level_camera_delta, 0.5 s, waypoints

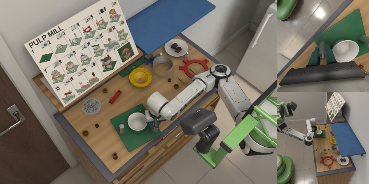R 84 1262 595, 0 100 0, -99 0 -14, 23. Base. Camera 1359, 0 85 53, 100 0 0

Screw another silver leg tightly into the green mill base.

R500500499500574500477 B500500500
